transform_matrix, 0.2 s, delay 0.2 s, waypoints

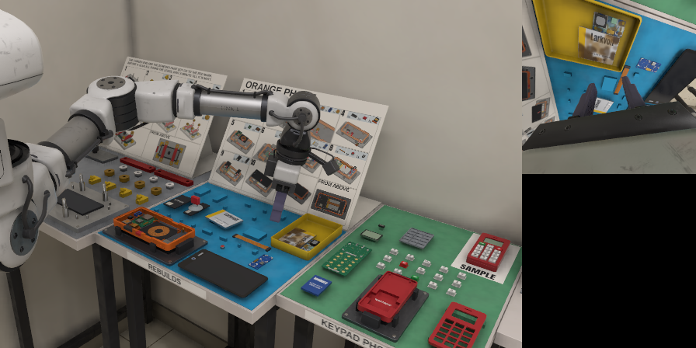R 764 -123 76, -5 17 -98, -89 -45 -3, 46. Base. Camera -25 -634 550, 75 53 -39, 59 -81 3
matrix: 0.452 -0.891 -0.051 0.764 -0.874 -0.453 0.174 -0.123 -0.178 -0.034 -0.984 0.076; gripper: 0.046
base: 0.000 0.000 0.000

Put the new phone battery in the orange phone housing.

matrix: 0.705 -0.707 -0.056 0.760 -0.700 -0.706 0.105 -0.077 -0.114 -0.035 -0.993 0.076; gripper: 0.079
